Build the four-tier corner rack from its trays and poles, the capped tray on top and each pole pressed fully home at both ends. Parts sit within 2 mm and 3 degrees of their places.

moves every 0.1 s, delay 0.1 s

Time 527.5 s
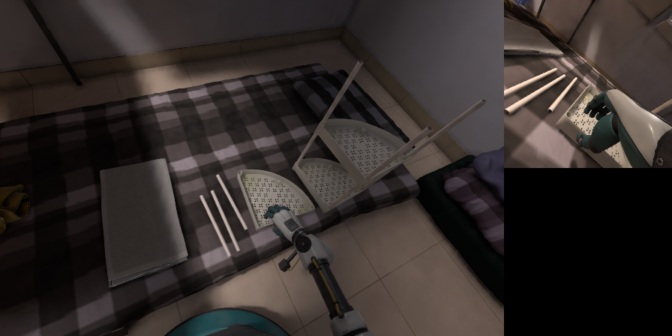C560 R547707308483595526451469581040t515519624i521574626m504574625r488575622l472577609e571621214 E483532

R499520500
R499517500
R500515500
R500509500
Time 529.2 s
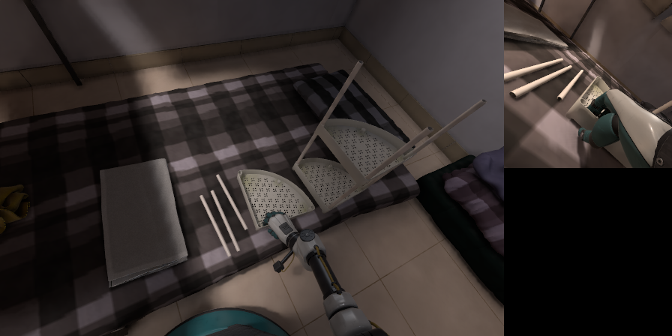C560 R547718309484595526450469581014t515530624i521558626m504560625r488560622l472563609e569622222 E483532

Rt500505500i500494499m500495500r500494500l501494500
Rt500505500i500497499m500495500r500494500l501494500
Rt500505500m500495500l500495500
Rt500507498i499495498m500499499r500494500l500493500
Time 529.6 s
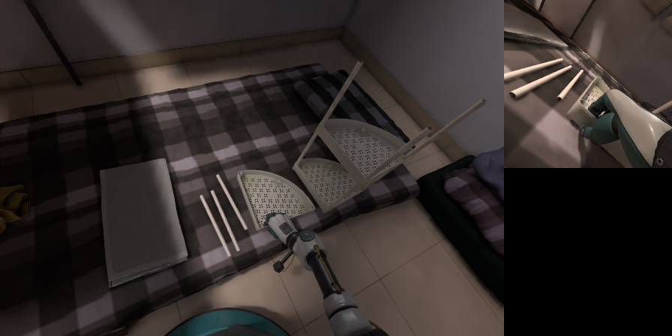C560 R547718309484595526450469581003t516535625i521552626m504554625r487553622l473555610e569622222 E483532

Rt501519492i498487495m500497497
Rt503530485i498480491m500494496
Rt504531483i498478489
R500497500t504531484i499476489m501493497r501494497
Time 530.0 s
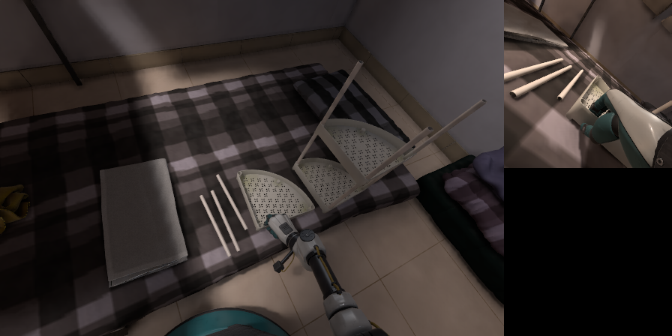C560 R547718309484595526451469581000t515539623i520552626m504551623r487548622l472550610e569622222 E483532

Rr501493496
Rl501498499
Ri498478489r502495498
hold
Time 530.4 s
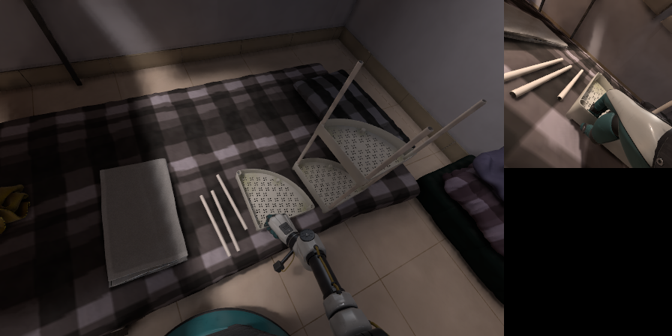C560 R547718309484595526450469581000t516539624i520551626m505550623r487547621l473549609e569622222 E483532

hold
hold
R499496499
hold
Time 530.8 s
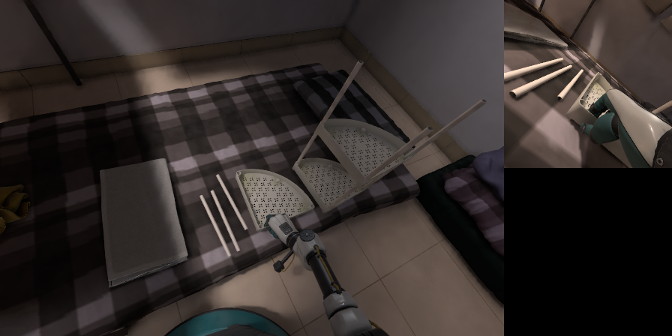C560 R547718309484595526450470581000t516538624i521551626m505550623r488547622l473548609e569622221 E483532

hold
hold
R500490500
R500482500
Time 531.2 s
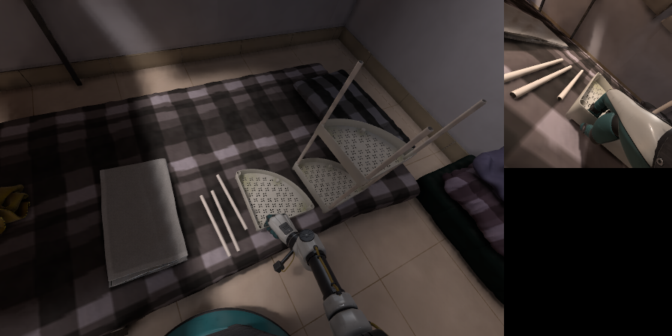C560 R547717308484595526450470581000t516538624i521551626m505550623r488547622l473548609e569622220 E483532

R499476499
R499474499
R499476500
R500480500
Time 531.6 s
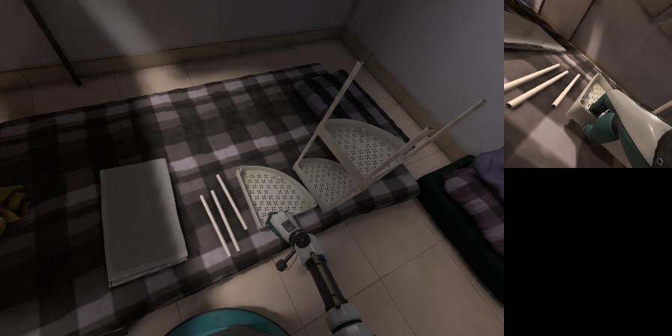C560 R547708309484595526450470581000t516539624i521551626m505550623r488547622l473548609e571621213 E483532

R500487500
hold
hold
hold
hold
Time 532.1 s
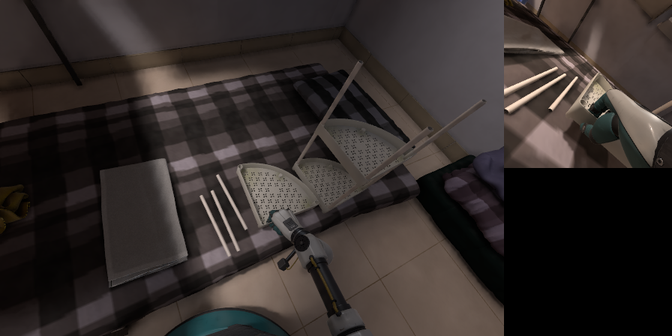C560 R547705309484595526450470581000t516538624i521551626m505550623r488547622l473548609e571621211 E483532

hold
R499498500501500500500
hold
Rt502532484m500495497l501499499
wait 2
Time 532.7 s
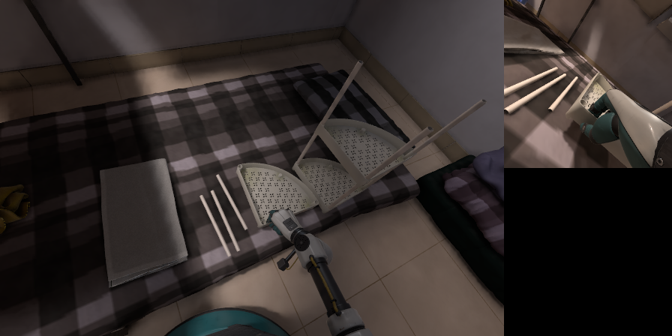C560 R547705309484595526451469581000t516538624i521551626m505550623r488547622l474548608e571621212 E483532

Rt504531484
hold
Rl501500500
Rt503532484
Rt502532484
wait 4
R495490502501499503500
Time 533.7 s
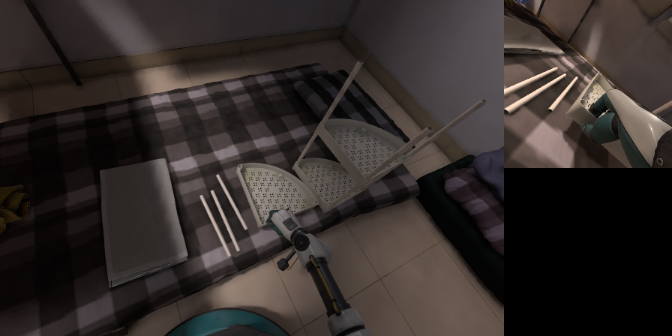C560 R547705309484595526451469581000t516538624i521551626m505550623r488547622l474548608e571621212 E483532

R491481505501499507500
R486470510501497510500
R483463514501496511500
R481456519502494511500
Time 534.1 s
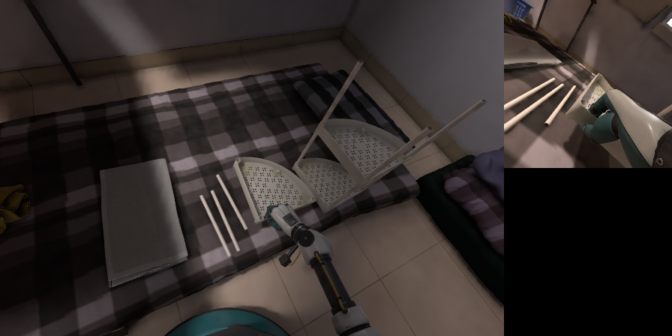C560 R541695313471592526452462579000t516538624i521551626m505550623r488547622l474548608e574620213 E483532

R482454520503493510500
R483451522504492508500
R485450522504492507500
R486450522504492505500
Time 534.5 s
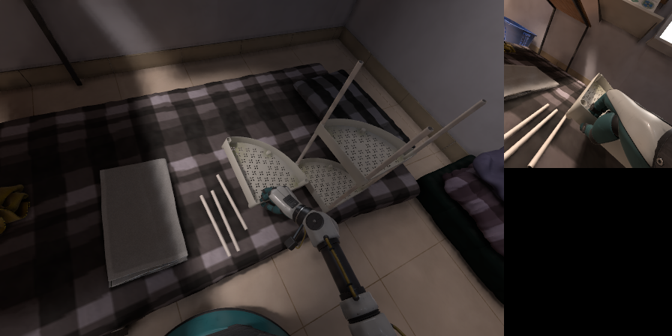C560 R534676322457587526449453572000t516538624i521551626m505550623r488547622l474548608e579618218 E483532

R487450522505491504500
R488450522505491503500
R489448522505491502500
R491448521505492500500
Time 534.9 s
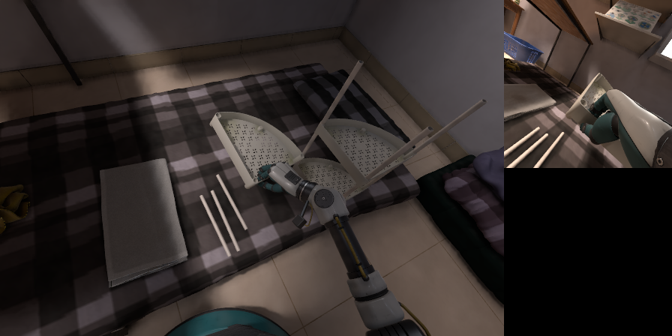C560 R529656331451583525443447563000t516538624i521551626m505549623r488546622l474548608e582616228 E483532

R492447521506492499500
R494448521506492498500
R496447521505492498500
R498447521505494497500
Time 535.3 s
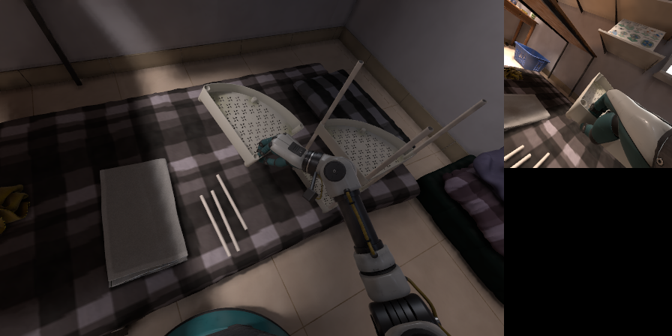C560 R527635340450583525435445552000t516538624i521551626m505549623r488546622l474548608e584612239 E483532

R500447520505495496500
R502447520504496496500
R504448521503497496500
R505447521502498496500
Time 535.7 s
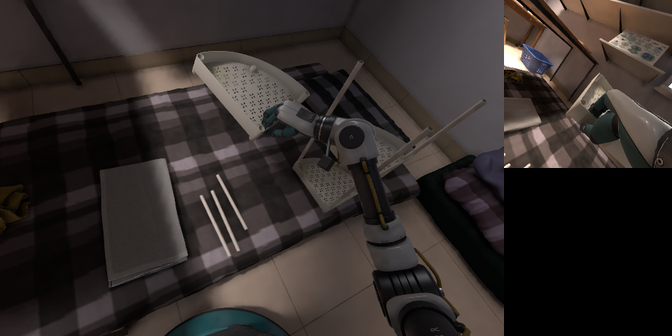C560 R528614349453585526428447545000t516538624i521551626m505549623r488546622l474548608e585606252 E483532

R506447520501499496500
R508447520500500497500
R508448520498501498500
R507450518496501499500
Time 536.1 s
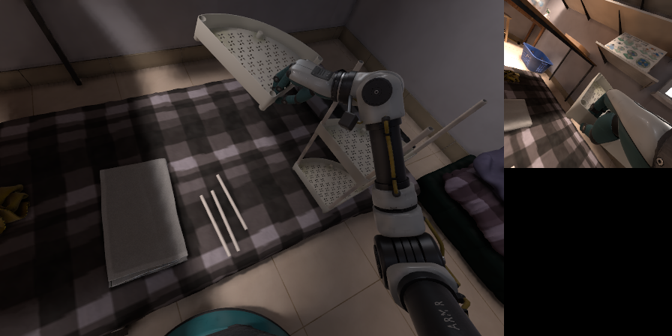C560 R531594357457587524426451545000t516538624i521551626m505549623r488546622l474548608e583597265 E483532

R505454516495501500500
R504462512495501501500
R501472508496501502500
R500485503498500501500
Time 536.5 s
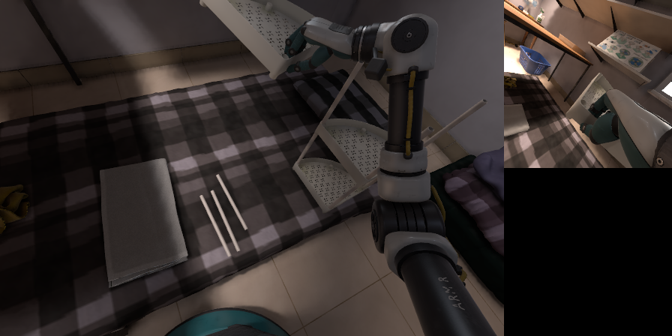C560 R533579363456588518427454550000t516538624i521551626m505549623r488546622l474548608e579589276 E483532

R499493500
R499497499500500500500
hold
hold
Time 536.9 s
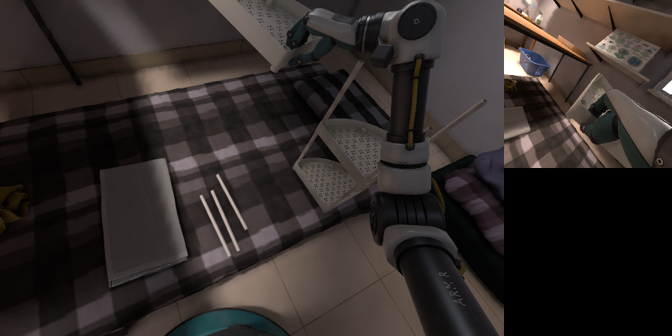C560 R533577363456588517427454550000t516538624i521551626m505549623r488546622l474548608e578588277 E483532

hold
hold
R500498498
hold
R500498498
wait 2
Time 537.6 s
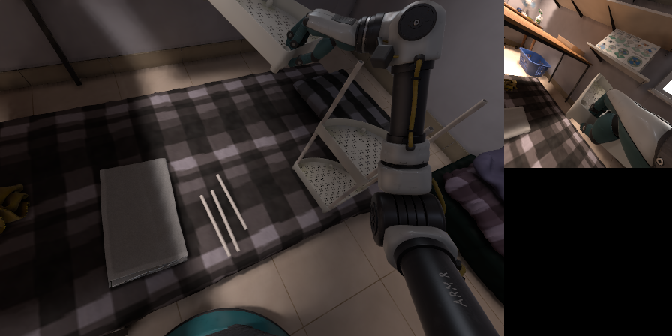C560 R533578363456588517427454551000t516538624i521551626m505549623r488546622l474548608e578588277 E483532

R499494499
R500486498e497489500
R500476498502500501500e495478498
R500468497e494469496
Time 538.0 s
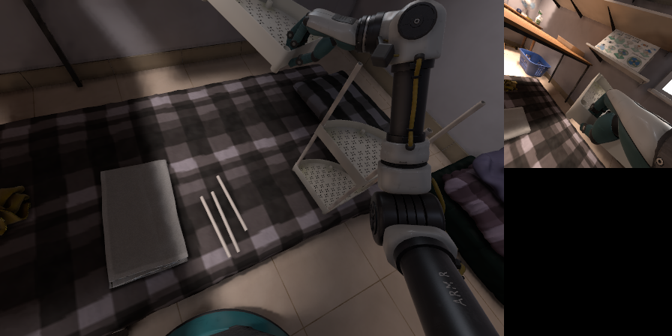C559 R532577365456588517427453550000t516538624i521551626m505549623r488546622l474548608e577588279 E483532

R499468498502500500500e492467497
R499471499e491467498
R499476499e492469497
R500478499e493469496
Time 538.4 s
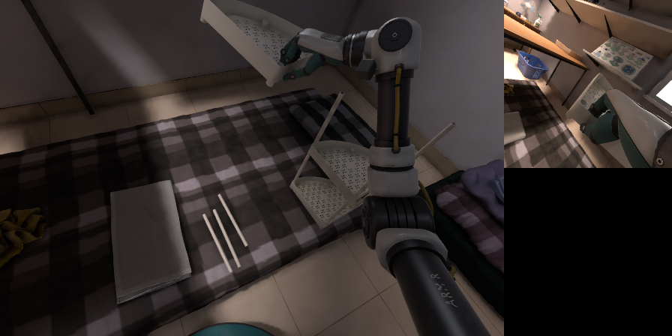C555 R529581373455588518426453548000t516538624i521551626m505549623r488546622l474548608e572590286 E483532

R500477499e493468496
R499477499e493468496
R499479499500500500500e493469496
R500480499e493469496
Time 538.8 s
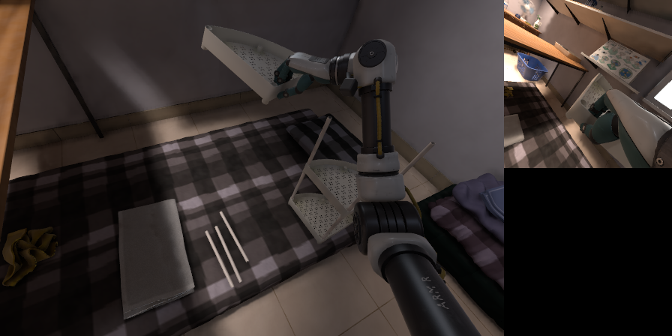C551 R525586381455588517426453548000t516538624i521551626m505549623r488546622l474548608e567592292 E483532

R500481499e494469496
R499486499500500500500e494470495
R499492499e494477496
R499499499500500499500
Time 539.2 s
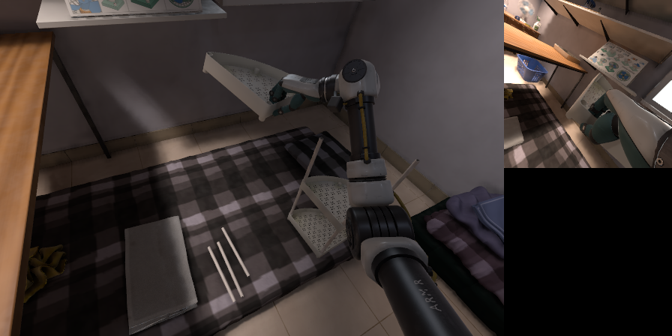C547 R523594388455588516426453548000t516538624i521551626m505549623r488546622l474548608e563593297 E483532

hold
hold
R500494499
hold
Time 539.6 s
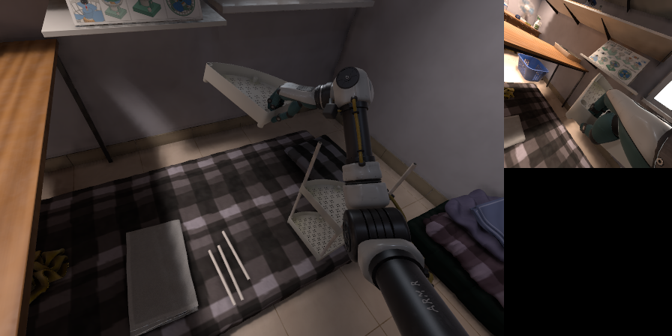C547 R523596388456588515425454548000t516538624i521551626m505549623r488546622l474548608e562593297 E483532

B499499500
B496494500
B492486500
B487477500
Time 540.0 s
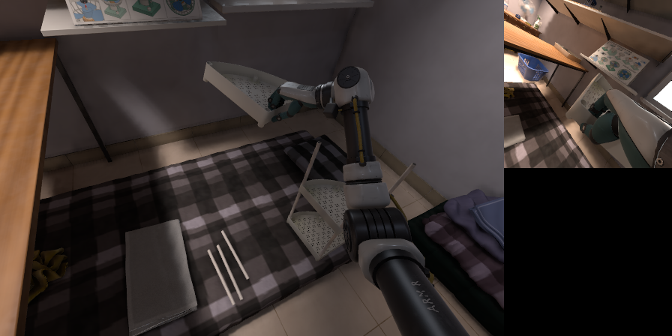C547 R523595388456589515425455548000t516538624i521551626m505549623r488546622l474548608e564593297 E483532

B483469499
B479464499
B476460500
B475457500
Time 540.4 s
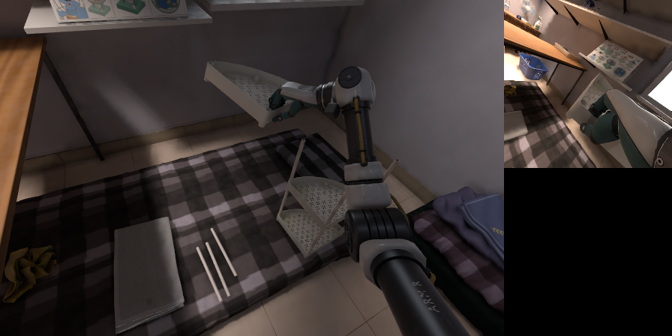C547 R523596388456588516425454548000t516538624i521551626m505549623r488546622l474548608e563593296 E483532

B475457499
B475458499
B477460500
B480465500
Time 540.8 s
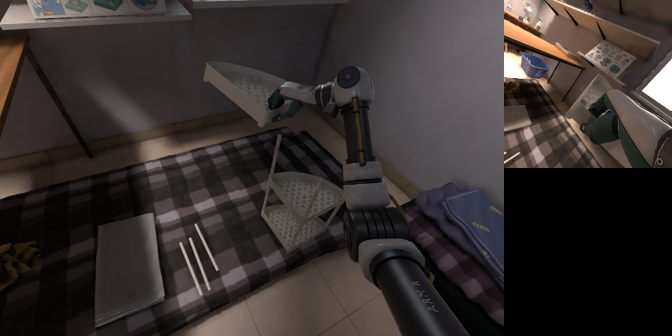C547 R523595388456588516425454548000t516538624i521551626m505549623r488546622l474548608e562593297 E483532

B484471500
B487479499
B492487500
hold
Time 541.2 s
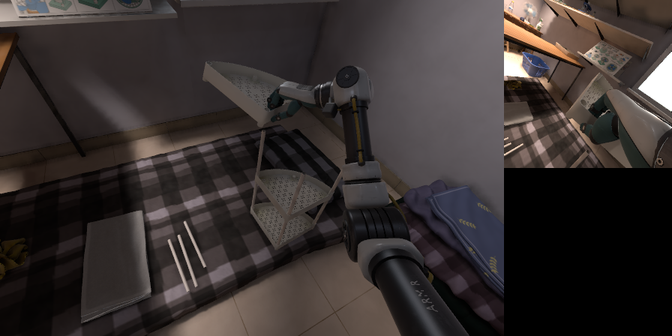C547 R522595388456588516425454548000t516538624i521551626m505549623r488546622l474548608e561593297 E483532

hold
hold
hold
hold
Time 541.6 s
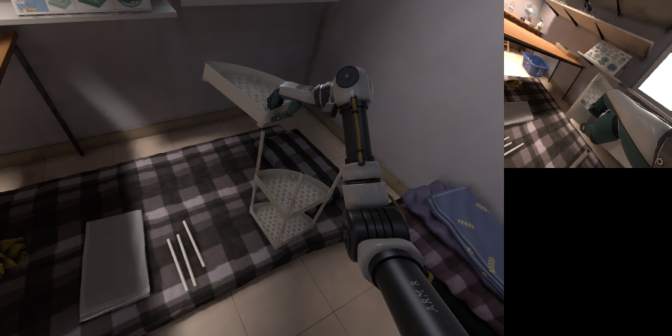C547 R523595388456588516425454548000t516538624i521551626m505549623r488546622l474548608e562593297 E483532

hold
hold
hold
R508499497498501498500
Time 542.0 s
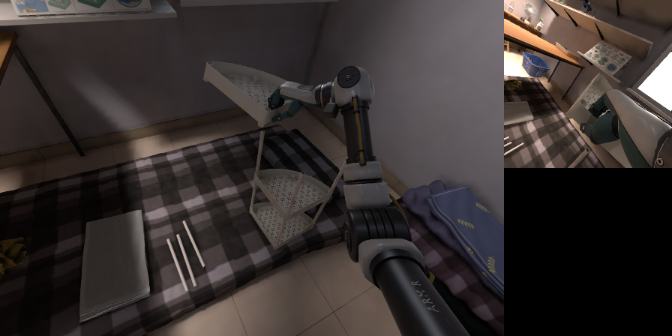C547 R523595388456588516425454548000t516538624i521551626m505549623r488546622l474548608e562593297 E483532

R518500496495503497500
R529501494491505495500
R536502492488507493500
R541501490486508492500
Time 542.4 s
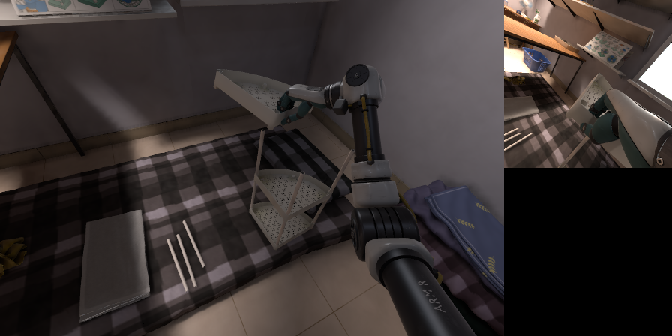C547 R534597386463593507426466558000t516538624i521551626m505549623r488546622l474548608e567591297 E483532

R543500488486509492500
R543499487486510492500
R541499487487510493500
R534502488489509494500
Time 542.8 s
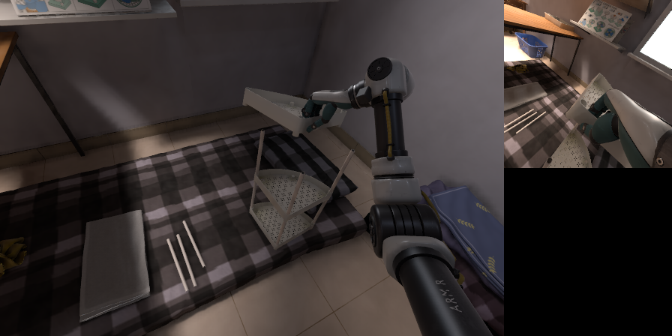C547 R552598380473596491432487573000t516538624i521551626m505549623r488546622l474548608e574588296 E483532

R526507489491507495500
R515514493495504497500
R508516496498502498500
R502511498
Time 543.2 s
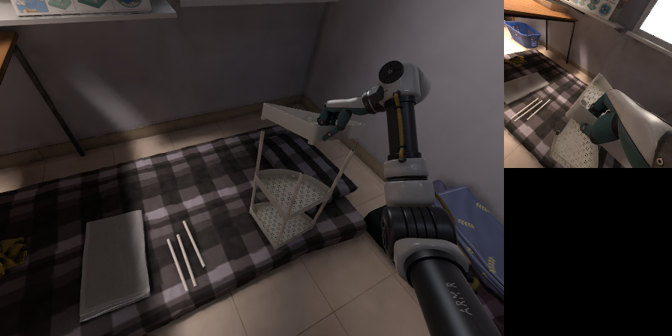C547 R560604377476596484437497578000t516538624i521551626m505549623r488547622l474548608e577588294 E483532

hold
hold
hold
hold
hold
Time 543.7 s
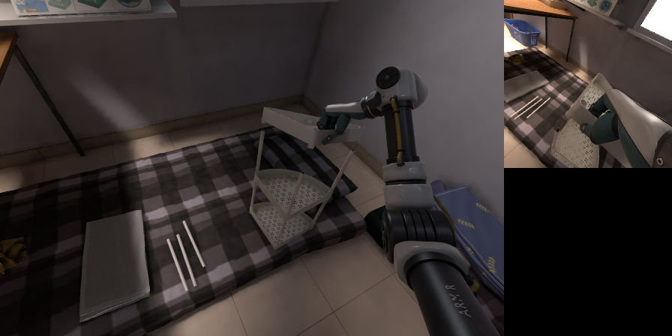C547 R560605377477596484437498578000t516538624i521551626m505549623r488547622l474548608e577589294 E483532

hold
R499497498
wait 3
R499502499
R499506498500501501500
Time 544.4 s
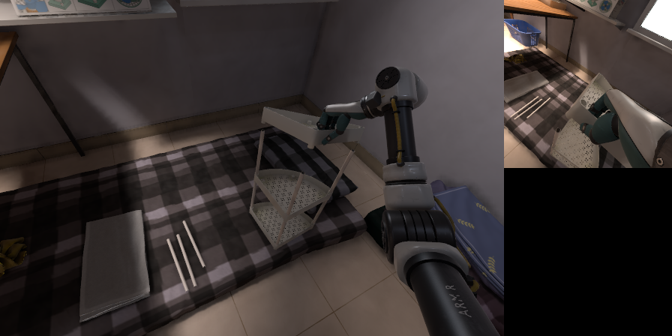C547 R560605377477596484437497578000t516538624i521551626m505549623r488547622l474548608e577589294 E483532

R499508498
R500506498501501501500
R500506498
R500505498
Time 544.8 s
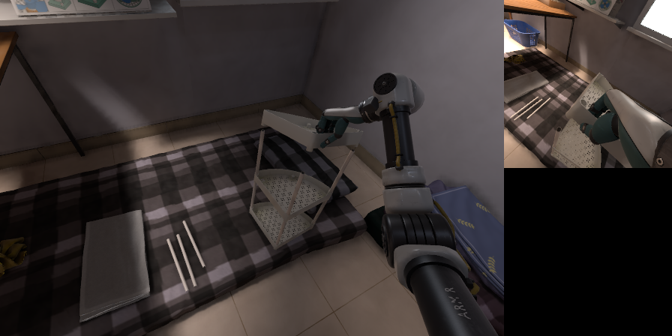C547 R560609377475596484438497579000t516538624i521551626m505549623r488547622l474548608e578591292 E483532

R499503499
R499502499
R499501498
R498499497501501500500
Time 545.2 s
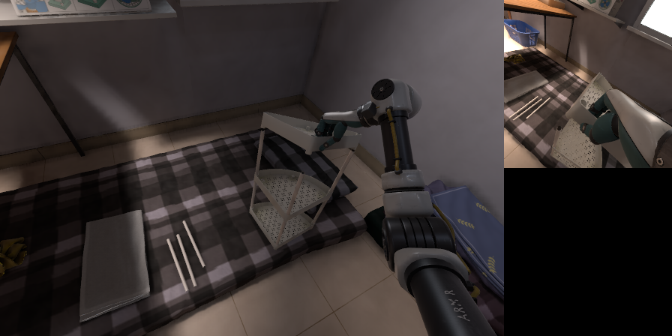C547 R560611377475596484438497579000t516538624i521551626m505549623r488547622l474548608e578592291 E483532

R498498496
R498498496501501500500
R498498497501501501500
hold
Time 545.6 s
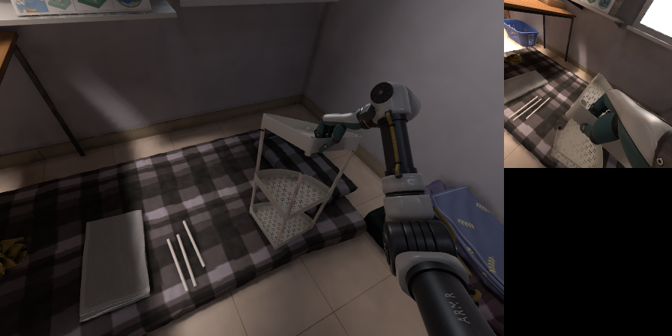C547 R559612376475596485439496579000t516538624i521551626m505549623r488547622l474548608e579593290 E483532

R499499498
hold
R500499499
R500498499
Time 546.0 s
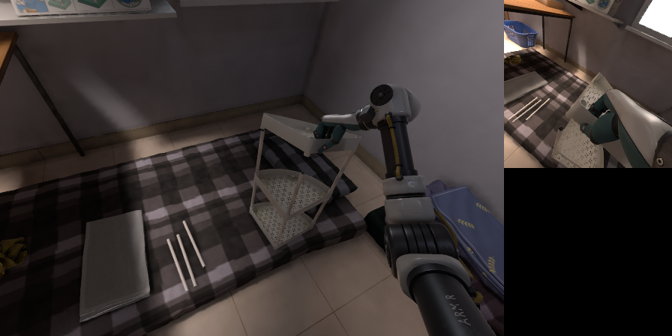C547 R559612376474595485440496580000t516538624i521551626m505549623r488547622l474548608e579594290 E483532

R499498499500501499500
R499499498
R499499498501500499500
R500498497501499499500
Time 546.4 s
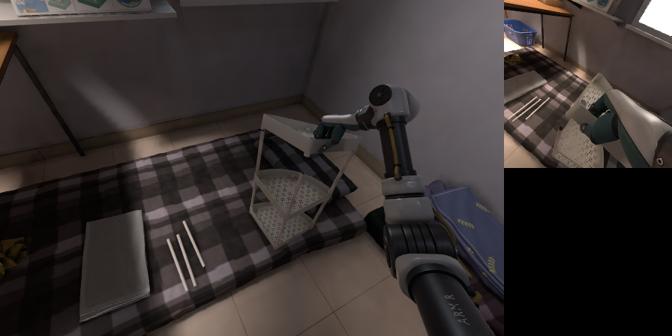C547 R559613376475596485441497580000t516538624i521551626m505549623r488547622l474548608e579594289 E483532

R500497497501498499500
R500497497
R500498498500499500500
R500499497500499500500
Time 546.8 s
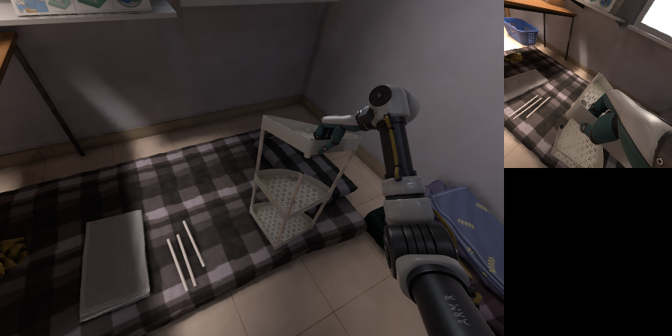C547 R559613375476596485439497579000t516538624i521551626m505549623r488546622l474548608e579594289 E483532

R499501496503499499500
R499504494506500498500
R499505494507500498500
R498506494507500498500
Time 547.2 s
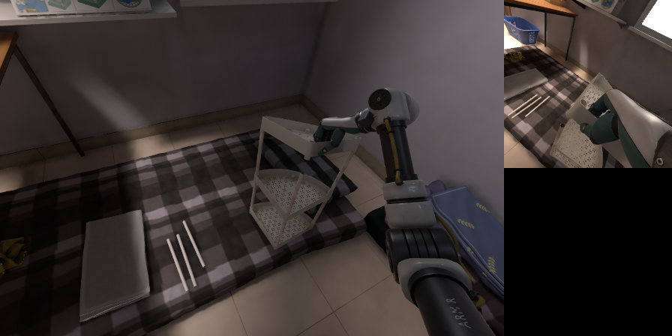C547 R559615374478597489438495579000t516538624i521551626m505549623r488547622l474548608e582597286 E483532

R498507494508500498500
R498507494508500498500
R498507495508500498500
R498508496508500498500
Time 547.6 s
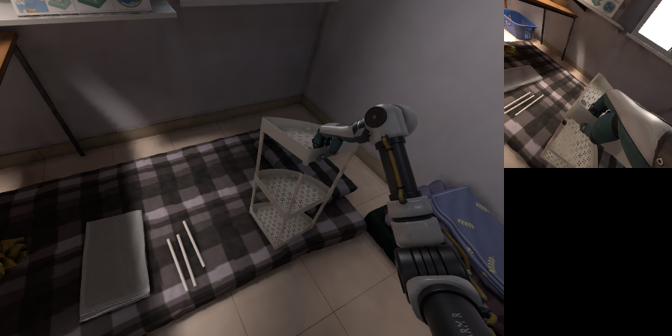C547 R559618372481598499438489578000t516538624i521551626m505549623r488547622l474548608e586601279 E483532

R498508496508500498500
R499507496508500498500
R499504497
hold
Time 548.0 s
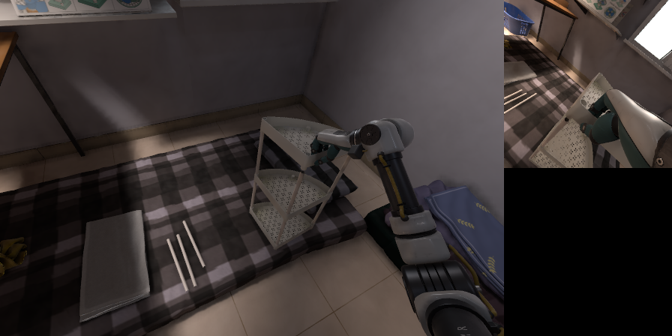C547 R558623372484598509437483576000t516538624i521551626m505549623r488547622l474548608e589604274 E483532

hold
R499497499501500500500
hold
hold
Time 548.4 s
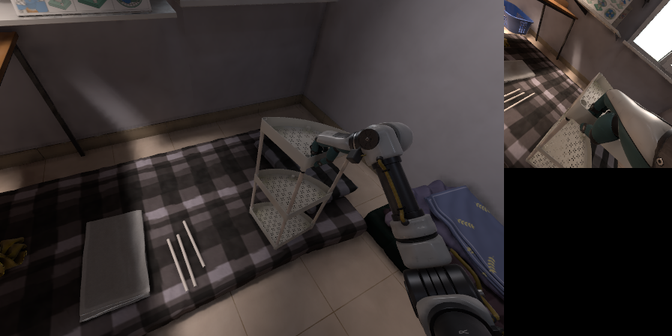C547 R558623372484598509438482576000t516538624i521551626m505549623r488547622l474548608e589604274 E483532

R500499500502500500500
R501500501
R501501500502500500500
hold
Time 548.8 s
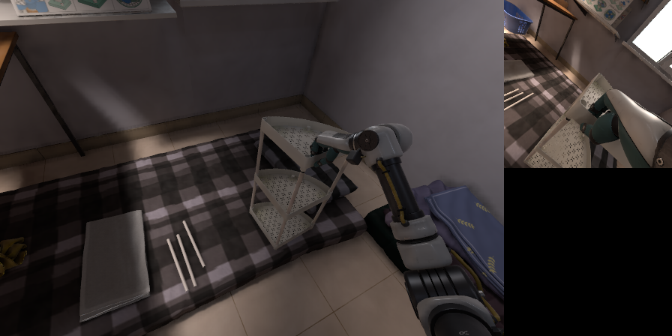C547 R558623372484598511438481576000t516538624i521551626m505549623r488547622l474548608e589604274 E483532

hold
R500498499501500499500
hold
hold
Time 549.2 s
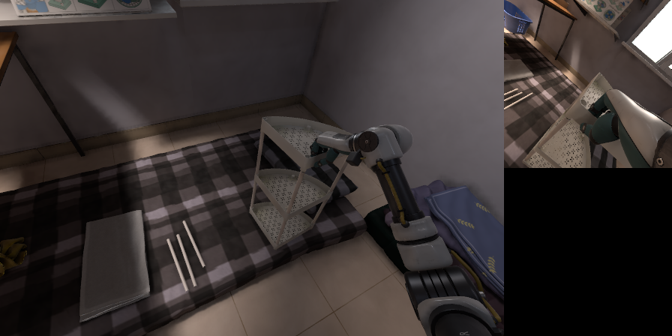C547 R559624372484598512437481576000t516538624i521551626m505549623r488547622l474548608e589604273 E483532

R500498500501500500500
R500499501
R500500500502500500500
R500501499503500499500
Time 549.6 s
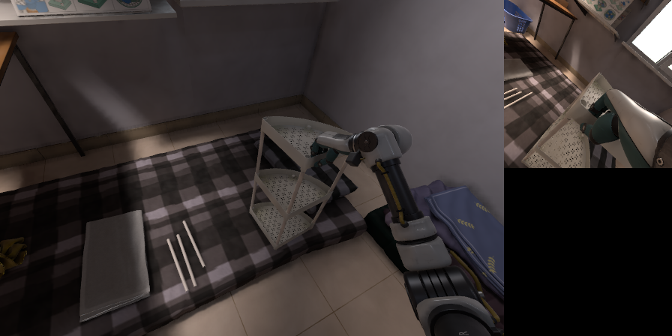C547 R559624373484598512437481576000t516538624i521551626m505549623r488547622l474548608e589604273 E483532

R500500498503500499500
R499500498
R499500498502500500500
R499500498502500500500
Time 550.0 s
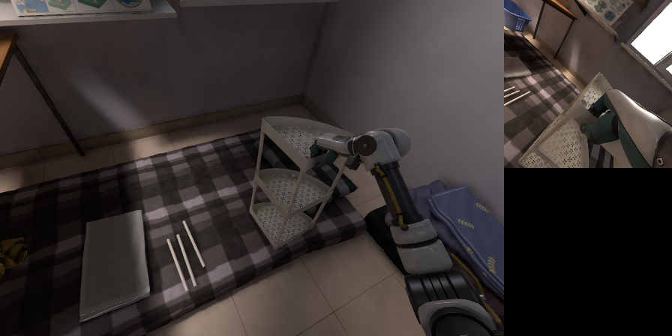C547 R559625373485598514437479575000t516538624i521551626m505549623r488547622l474548608e589605272 E483532

R500501499503500499500
R500501499
R499501498
R499501498501500500500
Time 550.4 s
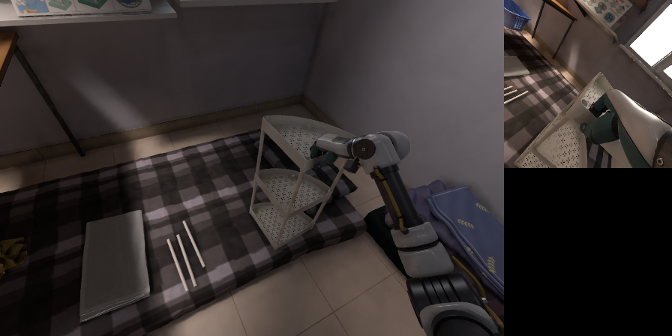C547 R559626373486597517437478575000t516539624i521551626m505550623r488547622l474548608e590605271 E483532

hold
hold
R499499499501500499500
R499497498502500498500
